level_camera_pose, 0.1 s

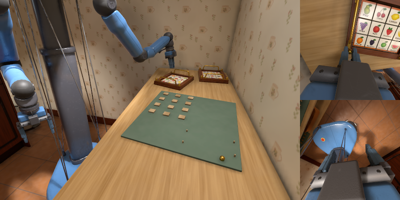R -501 478 607, 0 100 0, -77 0 -63, 94. L 180 351 1315, 19 98 -11, -56 1 -83, 15. Base. Camera 1233, 0 44 90, 100 0 0
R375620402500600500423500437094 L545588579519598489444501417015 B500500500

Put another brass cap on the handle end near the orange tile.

L544592580517598488444499417000
